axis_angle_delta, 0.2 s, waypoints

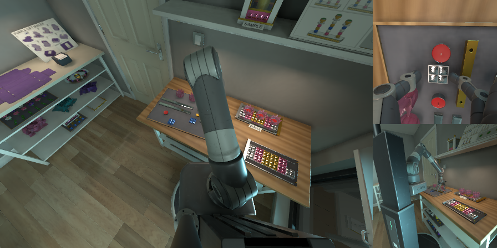R 627 -27 39, 10 -4 -99, -91 39 -11, 58, tips 0 -41 176, 30 125 157, 0 40 178, -30 124 157. Camera 9 157 825, 53 0 -85, 1 -100 0

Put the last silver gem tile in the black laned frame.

position: 0.0 -0.2 -0.3; rotation: 0.29 0.96 0.03 3.3; gripper: 5.8; thumb: 0.0 0.0 0.0; index: 0.0 -0.1 0.1; middle: 0.0 0.0 0.0; ring: 0.0 0.0 0.0
